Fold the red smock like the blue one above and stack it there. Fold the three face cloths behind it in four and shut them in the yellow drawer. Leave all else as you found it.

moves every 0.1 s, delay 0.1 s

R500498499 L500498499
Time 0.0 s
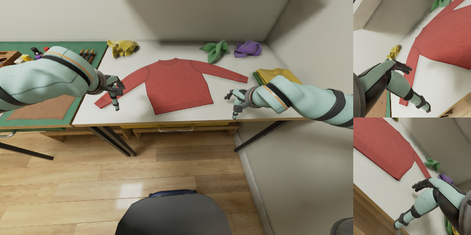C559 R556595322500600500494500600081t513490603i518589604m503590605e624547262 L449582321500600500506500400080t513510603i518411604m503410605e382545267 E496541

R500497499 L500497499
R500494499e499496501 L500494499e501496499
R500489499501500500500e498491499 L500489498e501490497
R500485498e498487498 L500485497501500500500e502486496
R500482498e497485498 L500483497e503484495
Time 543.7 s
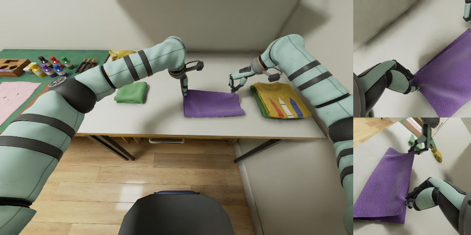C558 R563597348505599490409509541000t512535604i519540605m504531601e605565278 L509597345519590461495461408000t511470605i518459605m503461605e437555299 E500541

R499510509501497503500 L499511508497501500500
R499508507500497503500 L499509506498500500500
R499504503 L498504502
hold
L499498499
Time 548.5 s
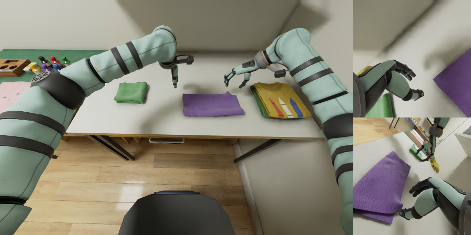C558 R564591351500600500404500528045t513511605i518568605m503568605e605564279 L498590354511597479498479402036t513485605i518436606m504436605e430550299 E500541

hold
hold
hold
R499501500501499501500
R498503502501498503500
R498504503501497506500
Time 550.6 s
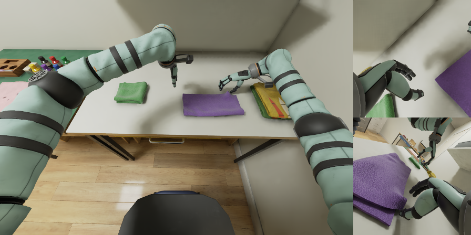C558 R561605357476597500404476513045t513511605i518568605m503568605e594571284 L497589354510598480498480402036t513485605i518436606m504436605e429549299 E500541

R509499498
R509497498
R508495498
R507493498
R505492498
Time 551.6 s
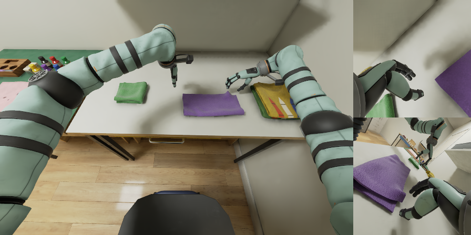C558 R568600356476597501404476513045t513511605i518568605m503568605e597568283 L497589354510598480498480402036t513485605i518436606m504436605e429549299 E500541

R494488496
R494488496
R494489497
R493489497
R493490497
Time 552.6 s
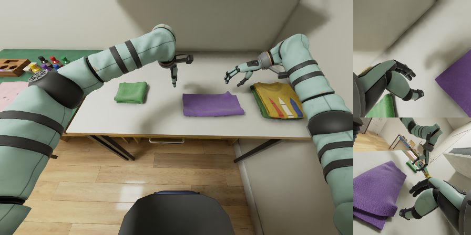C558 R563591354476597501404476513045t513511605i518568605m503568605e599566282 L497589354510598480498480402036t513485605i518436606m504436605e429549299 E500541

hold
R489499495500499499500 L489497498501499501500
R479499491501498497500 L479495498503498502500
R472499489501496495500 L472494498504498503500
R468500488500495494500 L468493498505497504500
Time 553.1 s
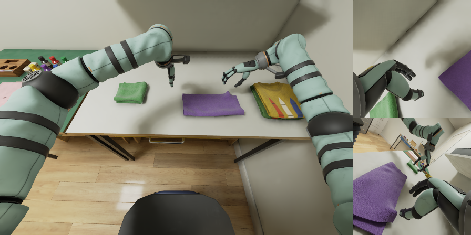C558 R559591353478598501403478512045t513511605i518568605m503568605e599567281 L492589354509598482500482402036t513485605i518436606m504436605e425549298 E500541

R466501487500495494500 L465494498506496505500
R465500486501495494500 L464495497506496505500
R464501485501495493500 L463496497505496504500
R465503486500496494500 L463497497504496503500
R465505487500497495500 L463498496503495502500
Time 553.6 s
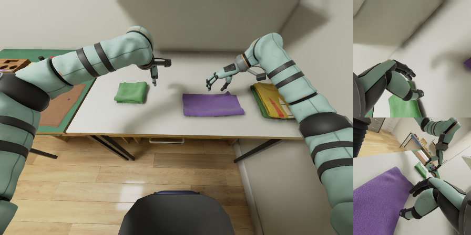C558 R541593346491600500400491502045t513511605i518568605m503568605e596569283 L473586354502600494508494401036t513485605i518436606m504436605e410547294 E500541

R466508487500498496500 L463500496502495501500
R469509488500499497500 L465501496502496500500
R472510489500500498500 L467502496502496500500
R475509490500500499500 L471501496501497501500
R480507491501500499500 L477501496501498501500
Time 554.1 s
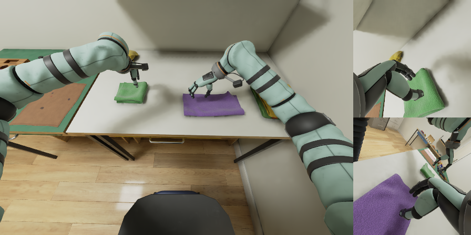C558 R523598340498600500400498499045t513511605i517568605m503568605e589572286 L454587353501600499517499401036t513485605i518436606m504436605e396547285 E500541

R489503494 L488500497
R497500498500500500500 L497498499500499500500
hold
hold
hold
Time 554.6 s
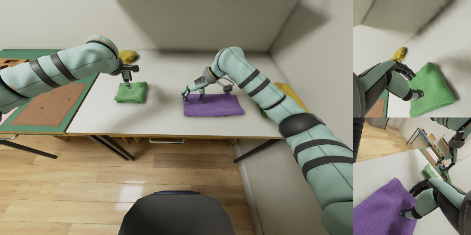C558 R518600338500600500400500499045t513511605i517568605m503568605e587574287 L447588352500600500519500402036t513485605i518436606m504436605e392547282 E500541

hold
L501499498
hold
L501498499
L501498499
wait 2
R500501499
R500504499
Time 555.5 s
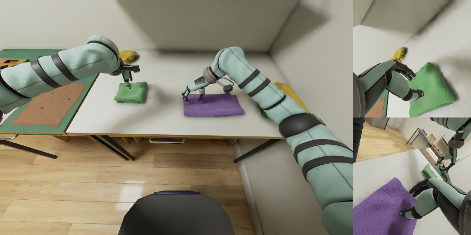C558 R518600338500600500400500499045t513511605i517568605m503568605e587574287 L448588352500600500519500402036t513485605i518436606m504436605e392547282 E500541

R501506499
R501507499
R501507499
R501507499
R501506499
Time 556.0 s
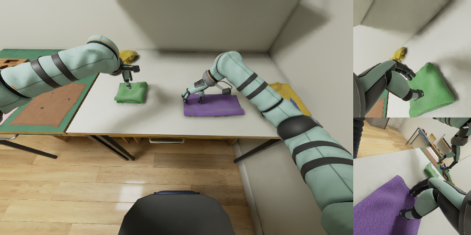C558 R518605338499600500400499499045t513511605i517568605m503568605e586576286 L448588352500600500519500402036t513485605i518436606m504436605e392547282 E500541

R501505499
hold
hold
Rm501500500
hold
hold
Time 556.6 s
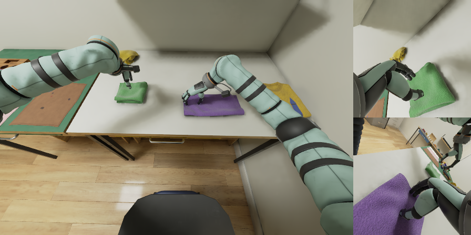C558 R518607338499600500400499499045t513511604i518568605m504568605e586577285 L448588352500600500519500402036t513485605i518436606m504436605e392547283 E500541

R501501499
hold
Rt500499500i501500500
R501502499
Rm500499500
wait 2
Rt500505500i500495500m500495500
hold
R501502499
Rt500504500i500495500m500495500
Rt500504500i500495500
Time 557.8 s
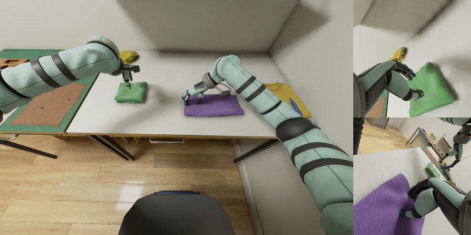C558 R518607338499600500400499499039t513513605i518565605m504565605e586577285 L448588352500600500519500402036t513485605i518436606m504436605e392547283 E500541

R500503499t500504500i500495500m500496500
Rt500505500i500495500m500496500
R501502499i500495500m500496500
Rt500505500i500495500m500496501
Rt500505500i500495500m500496501
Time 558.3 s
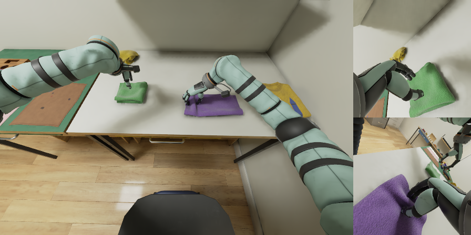C558 R518607338499600500400499499030t512517605i518559605m504559605e586577286 L448588352500600500519500402036t513485605i518436606m504436605e392547283 E500541

Rt500506500i500495500m500496501
R501503499t500506500i500495500m500495500
Rt500506500i500494500m500495500
Rt500506500i500494500m500495500
Rt500507500i500494500m500495500
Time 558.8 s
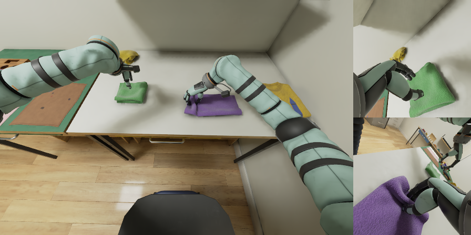C558 R518607338499600500400499499018t512522605i518553606m504553605e586577286 L448588352500600500519500402036t513485605i518436606m504436605e392547283 E500541

Rt500508500i500493500m500495500
R501503499i500493499m500494499
Rt501504499i500492499m500494500
R502503499i499496499m500494500
Rt501509498i499495498m500499499
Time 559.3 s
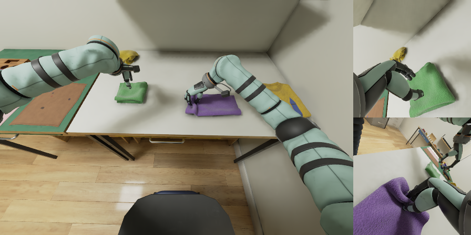C558 R518607338499600500400499499011t512524606i519547607m504548606e586577286 L448588352500600500519500402036t513485605i518436606m504436605e393547283 E500541

Rt502525492i498486494m500494496
Rt505540481i498477487m500489493
R501502499t507548471i497471481m501485491
hold
R501503499t509544473i497471482m502486493
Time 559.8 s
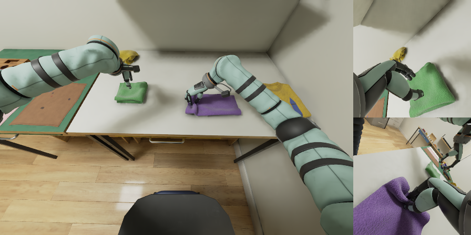C558 R518607338499600500400499499003t509529605i518544606m502545604e586577286 L448588352500600500519500402036t513485605i518436606m504436605e392547283 E500541

R501503499
hold
Rt510543472m502486492
Rm501485492
hold
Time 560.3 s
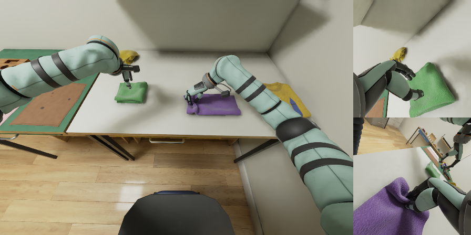C558 R518607338499600500400499499003t509529605i518544606m503546605e586577286 L448588352500600500519500402036t513485605i518436606m504436605e392547283 E500541

R501502499
hold
hold
R501503499
hold
R501502499
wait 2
R501497499
R502495499i496471482
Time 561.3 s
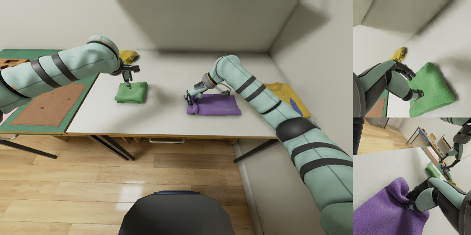C558 R518606338499600500400499499003t509530605i518544606m503547605e586577286 L448588352500600500519500402036t513485605i518436606m504436605e392547283 E500541

R503493499
R503489499
R503487499500500499500
R503486499
R504487499
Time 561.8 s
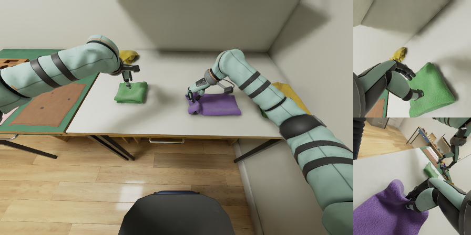C558 R520601338500600500400500499003t509530605i518543606m503547605e588574286 L448588352500600500519500402036t513485605i518436606m504436605e392547283 E500541

R506487499500500501500
R507488499500500502500
R508489499499500502500
R509489499499500502500
R509489499500500503500
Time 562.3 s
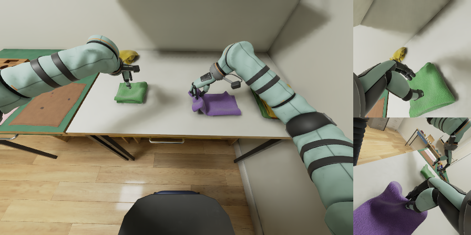C558 R523596338498600499400498500003t509530605i518543606m503547605e590571286 L448588352500600500519500402036t513485605i518436606m504436605e392547282 E500541

R508490498500499503500
R508491499500499503500
R507492499500500502500
R506493499500500501500
R503495499500500501500
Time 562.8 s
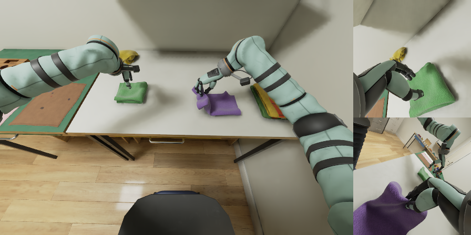C558 R527591338493600500400493499003t509530604i518543606m503547605e594570284 L448588352500600500519500402036t513485605i518436606m504436605e392547282 E500541

hold
hold
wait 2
R504498499
R508498499500500501500
R511498498501500502500
